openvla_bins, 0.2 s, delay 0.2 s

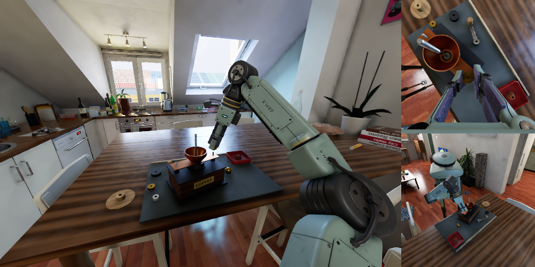R 49 36 501, -32 86 41, 30 -32 90, 22. Base. Head 13 19. Camera 352, 0 -95 -32

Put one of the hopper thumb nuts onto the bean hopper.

128 129 129 128 128 128 29 128 128 128 128 128
